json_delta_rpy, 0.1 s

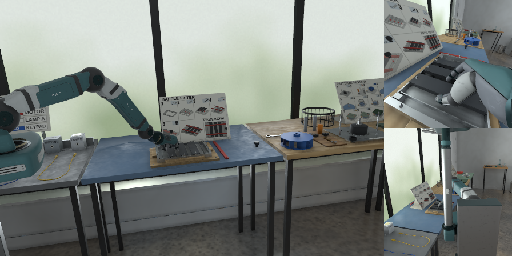R 733 324 45, 19 57 -80, 97 -24 6, 29, tips 16 16 124, 15 76 125, 7 44 64. Base. Camera 255 -1075 573, 38 88 -27, 91 -41 -6

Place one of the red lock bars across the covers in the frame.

{"arm": {"position": {"x": -2.9, "y": 4.0, "z": 13.0}, "rotation": {"roll": 0.0, "pitch": 0.0, "yaw": 0.5}, "grip": 0.32, "middle": {"middle_x": 0.0, "middle_y": -0.4, "middle_z": 1.2}}}
